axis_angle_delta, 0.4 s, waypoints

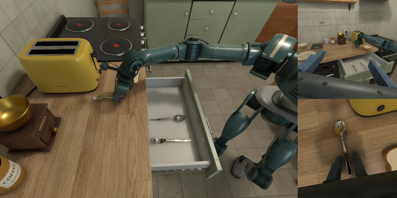R 555 -633 168, 29 -29 -91, -70 -71 0, 27. L 362 76 447, 44 -89 -9, -88 -40 -25, 110. Camera 791 -237 697, -48 -41 -78, -67 74 2

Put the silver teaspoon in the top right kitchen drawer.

right position: 0.0 -0.1 -0.3; rotation: -0.48 -0.87 -0.06 0.1; gripper: 2.4
left position: 0.0 0.0 0.0
